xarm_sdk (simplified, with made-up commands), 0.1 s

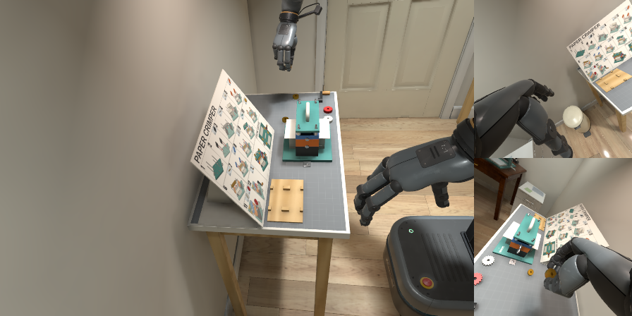R 655 -302 998, 0 2 -100, 36 93 2, 17, tips 17 30 123, 25 63 125, 6 62 125, -14 42 56. L 478 426 1159, 0 0 -100, -100 -1 0, 96, tips 17 13 122, 29 -106 123, 6 -107 125, -18 -107 121. Base. Camera 642 778 1609, 17 -70 -69, -99 -10 -14
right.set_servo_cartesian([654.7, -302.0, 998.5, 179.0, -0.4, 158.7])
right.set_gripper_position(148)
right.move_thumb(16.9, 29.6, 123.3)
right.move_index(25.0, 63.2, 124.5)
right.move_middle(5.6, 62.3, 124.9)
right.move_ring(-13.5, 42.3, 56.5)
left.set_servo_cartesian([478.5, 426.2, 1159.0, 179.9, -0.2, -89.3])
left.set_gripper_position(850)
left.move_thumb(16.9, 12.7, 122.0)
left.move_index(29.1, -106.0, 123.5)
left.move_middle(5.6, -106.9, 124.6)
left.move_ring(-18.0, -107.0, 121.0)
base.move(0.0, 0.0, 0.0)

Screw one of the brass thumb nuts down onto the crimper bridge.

right.set_servo_cartesian([647.1, -279.9, 1007.3, 179.0, -0.4, 169.2])
right.set_gripper_position(18)
right.move_thumb(17.9, 40.2, 120.4)
right.move_index(25.0, 58.1, 123.3)
right.move_middle(5.6, 57.0, 122.7)
right.move_ring(-13.3, 42.0, 56.6)
left.set_servo_cartesian([478.6, 426.6, 1159.1, 179.9, -0.3, -89.3])
base.move(-0.1, 0.0, 0.0)
